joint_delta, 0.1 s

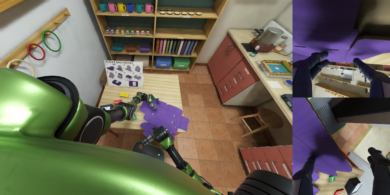R joints -55 -20 116 -13 -84 -94, 212 40 929, -30 36 -88, -83 36 43, 126, tips 0 -75 146, 12 74 147, -12 74 147. L joints 6 23 30 81 -49 131, 554 81 824, -12 -79 -60, 99 -13 -3, 61, tips 0 39 145, 12 -40 147, -12 -38 147. Torso joints 782. Base. Camera 90 25 1771, 47 19 -86, 38 -93 0

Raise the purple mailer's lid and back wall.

R449482468490537562500t500501500i500501500m500500501 L499503474535506441485t500501500i500512501m500500499 T499 B500500500
